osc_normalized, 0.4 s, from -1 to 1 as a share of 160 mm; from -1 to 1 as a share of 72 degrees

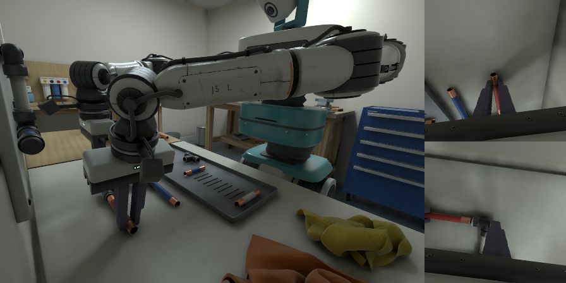R 590 -180 31, -1 0 -100, -2 -100 0, 0. L 595 -4 21, -1 -31 -95, 100 -3 -1, 14. Base. Camera 715 339 282, -68 -68 -27, -72 69 5

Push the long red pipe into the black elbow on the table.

[0.005, 0.004, -0.087, -0.001, -0.006, 0.000, 1.00, -0.003, -0.028, -0.002, 0.000, -0.001, 0.007, 1.00, 0.000, 0.000, 0.000]
